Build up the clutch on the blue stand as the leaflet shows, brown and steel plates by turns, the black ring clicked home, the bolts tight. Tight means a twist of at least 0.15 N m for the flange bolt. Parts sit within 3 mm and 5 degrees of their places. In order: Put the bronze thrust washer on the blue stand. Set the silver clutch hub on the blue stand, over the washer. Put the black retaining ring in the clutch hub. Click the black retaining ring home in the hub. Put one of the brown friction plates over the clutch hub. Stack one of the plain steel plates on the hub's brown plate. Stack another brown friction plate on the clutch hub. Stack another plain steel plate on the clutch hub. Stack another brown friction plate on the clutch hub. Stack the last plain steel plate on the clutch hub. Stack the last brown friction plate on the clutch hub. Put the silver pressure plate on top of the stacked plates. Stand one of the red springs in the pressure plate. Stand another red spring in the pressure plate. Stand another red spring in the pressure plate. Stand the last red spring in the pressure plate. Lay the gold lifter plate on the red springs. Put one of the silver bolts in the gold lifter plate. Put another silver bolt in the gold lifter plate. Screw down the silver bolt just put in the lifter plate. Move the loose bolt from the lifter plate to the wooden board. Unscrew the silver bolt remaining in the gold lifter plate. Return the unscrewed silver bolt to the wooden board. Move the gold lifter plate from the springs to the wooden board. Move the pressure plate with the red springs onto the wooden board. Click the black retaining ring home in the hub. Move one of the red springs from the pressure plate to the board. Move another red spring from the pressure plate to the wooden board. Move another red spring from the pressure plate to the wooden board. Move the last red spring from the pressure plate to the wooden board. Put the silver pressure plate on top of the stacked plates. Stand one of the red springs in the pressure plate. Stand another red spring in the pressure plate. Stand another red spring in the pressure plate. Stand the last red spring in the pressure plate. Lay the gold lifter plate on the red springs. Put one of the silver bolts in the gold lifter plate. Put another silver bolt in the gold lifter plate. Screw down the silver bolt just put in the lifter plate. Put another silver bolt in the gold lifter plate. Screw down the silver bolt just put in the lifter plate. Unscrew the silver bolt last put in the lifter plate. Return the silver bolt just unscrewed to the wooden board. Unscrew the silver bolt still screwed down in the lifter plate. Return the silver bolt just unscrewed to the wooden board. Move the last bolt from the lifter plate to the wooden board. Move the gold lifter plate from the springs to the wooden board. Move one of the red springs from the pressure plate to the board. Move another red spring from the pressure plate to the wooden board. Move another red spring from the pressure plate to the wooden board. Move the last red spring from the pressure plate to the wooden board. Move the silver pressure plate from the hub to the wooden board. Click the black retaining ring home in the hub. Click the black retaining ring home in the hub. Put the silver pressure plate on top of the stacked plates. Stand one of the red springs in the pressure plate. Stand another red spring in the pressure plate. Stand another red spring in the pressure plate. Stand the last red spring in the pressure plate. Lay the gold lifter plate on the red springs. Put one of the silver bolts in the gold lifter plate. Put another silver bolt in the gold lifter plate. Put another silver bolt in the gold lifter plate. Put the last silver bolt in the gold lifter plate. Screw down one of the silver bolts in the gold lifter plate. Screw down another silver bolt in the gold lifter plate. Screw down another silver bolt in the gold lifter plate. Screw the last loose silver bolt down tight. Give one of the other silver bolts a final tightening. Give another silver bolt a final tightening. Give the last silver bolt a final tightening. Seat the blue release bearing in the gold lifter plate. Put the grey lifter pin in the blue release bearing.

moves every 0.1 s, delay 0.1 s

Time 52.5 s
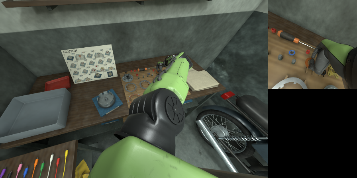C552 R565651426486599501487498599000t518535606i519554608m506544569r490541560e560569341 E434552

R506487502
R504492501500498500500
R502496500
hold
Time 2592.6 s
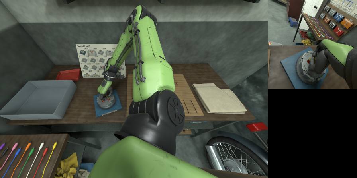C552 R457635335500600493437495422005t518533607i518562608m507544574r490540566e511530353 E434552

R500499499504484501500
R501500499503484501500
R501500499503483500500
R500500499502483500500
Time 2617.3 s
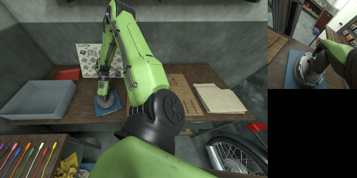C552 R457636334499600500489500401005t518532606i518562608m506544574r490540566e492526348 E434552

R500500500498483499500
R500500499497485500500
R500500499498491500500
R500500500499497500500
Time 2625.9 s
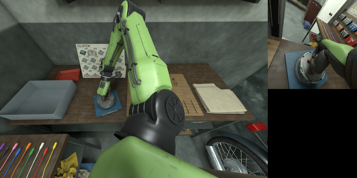C552 R457636335500600499457500410000t518535606i519556608m507545563r490542556e500527351 E434552

R500501501496517499500
R500500502496516499500
R500500502496516499500
R500501501495516499500
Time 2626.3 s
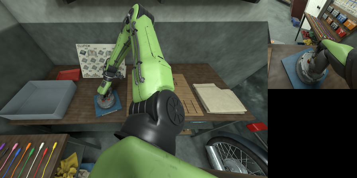C552 R457636335501600494436496423000t518536606i518556609m507545563r490542556e509530353 E434552

R500501502495515499500t500505497i501493496r500501500
R500501501496510499500t500502499i500498499r500501500
Rt500499500i500501500r500499500
Rt500498500i500502500r500499500
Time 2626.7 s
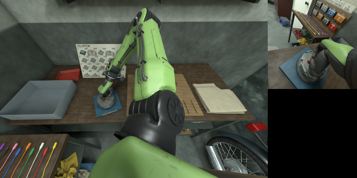C552 R456636335501599488423493437000t518536606i518556609m507545563r490543556e515533354 E434552

Rt500496501i499504500
R500500500t500497500
Ri499504500m500499504r500499503
Rm500500506r500499505
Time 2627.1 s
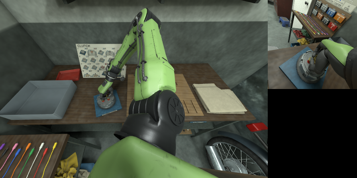C552 R457636335501599488423493437005t517532606i518560609m507545563r490542556e516533354 E434552

Ri500501499m500500506r500499505
Rm499500506r500499506
Rm499499505r500499505
Rm500500502
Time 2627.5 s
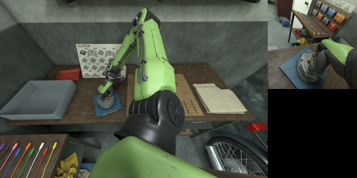C552 R457636335501599488423493436005t518532606i518561608m506544571r490540563e516533354 E434552

Rm500500502r500500502
R500500500500499500500m500500502
R500500499503493501500
R500500499505486502500
R499500498505484501500
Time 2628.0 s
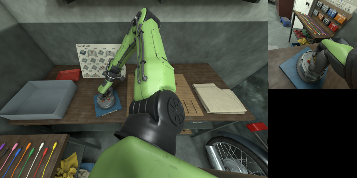C552 R457636335501599489426493433005t518532606i518562608m506543574r490540566e514532354 E434552

R499500499505484501500
R499499499505483501500
R500499499504483501500
R501500499503484500500
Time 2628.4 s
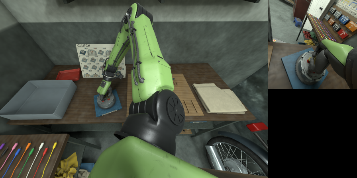C552 R456636335500600497445497416005t518532606i518562608m506543574r490540566e506528352 E434552

R500500499503484500500
R500500499502483500500
R501500499501483500500
R500499499500484500500
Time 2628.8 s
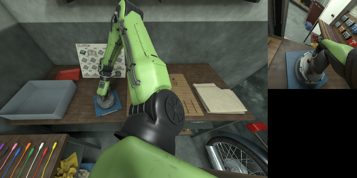C552 R456636334500600501468501405005t518532606i518562608m506543574r490540566e497526350 E434552

R500499499500484500500
R500500500499483500500
R501500499498483499500
R500500499498483499500
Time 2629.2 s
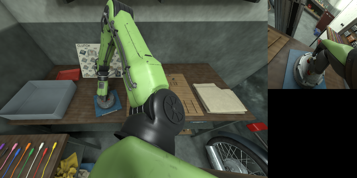C552 R456636334500600500492500400005t518532606i518562608m506543574r490540566e489525347 E434552

R500500500498485500500
R500500500498491500500
hold
hold
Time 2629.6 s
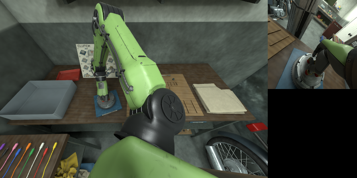C552 R457636334501600497513497401005t518532606i518562608m506543574r490540566e482527345 E434552

Rt500504500i501496500
Rt500505500i501495500
hold
Ri500495500
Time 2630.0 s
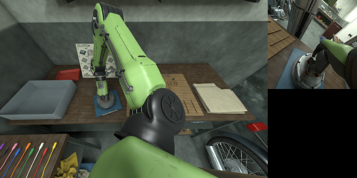C552 R457636334501600497513497401001t518535606i519559608m506543574r490540566e482526344 E434552

Rt499497500i500495500
Rt500498499i500498499
Rt500502498i501497497m500500498r500500498
Rt500506497i501495496m500500497r500500497
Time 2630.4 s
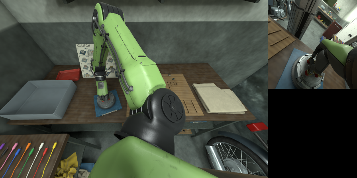C552 R457635334501600497513497401000t518534606i519555609m506543574r490540566e481526345 E434552

Rm500500497
Rt500502499i500497498m500500497r500500497
Rt500501499m500500497r500500497
Rm500500497
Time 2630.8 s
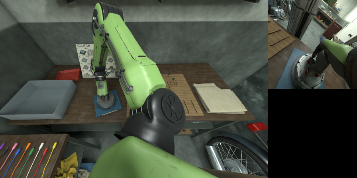C552 R457635334501600497513497401000t518535605i519556608m506543571r490540563e481526345 E434552

Rm500500497r500501497
R500500500501505500500m500500497
R500500500502510500500
R501500500502512500500
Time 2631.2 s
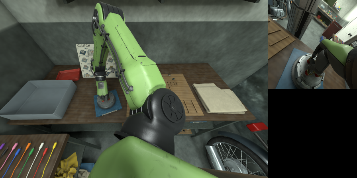C552 R457636334501600497510497401000t518535605i519556608m506543567r490541559e482526345 E434552

R500500500502512500500
R500500500502512500500
R500500500501512501500
R500500500501512501500
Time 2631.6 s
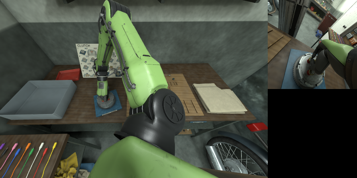C552 R456636334501600500492500400000t518535605i519556607m506543566r490541559e488525347 E434552

R500500501501512500500
R500500501500512500500
R500500500500511500500
R500500500500507500500
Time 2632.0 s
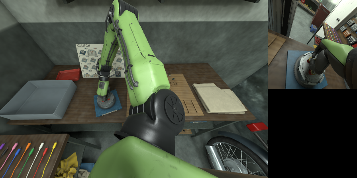C552 R456636334500600501474501403000t518535605i519556607m506543566r490541559e495526349 E434552

hold
hold
hold
hold
Rm500501499r500501499
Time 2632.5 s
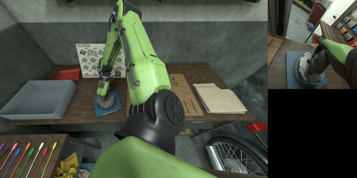C552 R456636334500600501469501405000t517535605i519556607m506543566r490541559e497526350 E434552

Rt501502499
Rm500501498r500501499
hold
Rt501504499i501496499r500501499
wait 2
Rt500505498i500495498
Ri501494497m500500499
Rt501507497i501493497r500500499
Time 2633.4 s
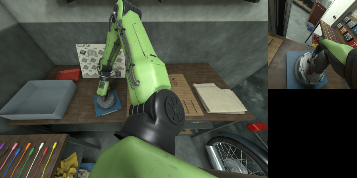C552 R456635334500600501469501405000t518535606i519556608m506545564r490543557e497526350 E434552

Rt501508496i502492496
Rt501509495i502492495
Ri502491495
R501500500
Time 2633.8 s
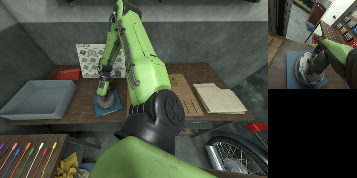C552 R456635334500600501469501405000t518535606i520556608m506545563r490543556e497526350 E434552

Ri500491495
R501500500499502500500
R501500500499505500500
R501500501499506500500t501506497i501494497
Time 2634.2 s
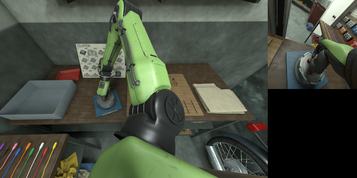C552 R457635334500600500467500406000t518535606i519556608m506545563r490543556e497526350 E434552

R501500501499506500500t501504498i501496498
R500500500500506500500
R501500500500506500500t501505497i501495497
R501500500499506500500t501504498
